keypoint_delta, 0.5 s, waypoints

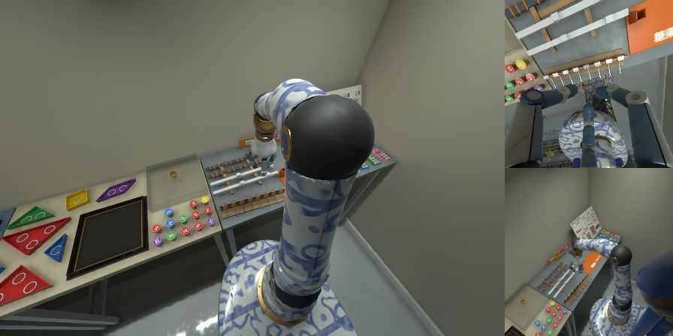R 36 510 456, -2 100 -2, 89 1 -45, 30, tips 0 -28 144, 18 10 143, -18 10 143. Base. Head -22 48. Camera 738, 0 74 67, 100 0 0

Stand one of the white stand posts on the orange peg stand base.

R452637567510499540489499466t500495502i510506503m490506503 B500500500
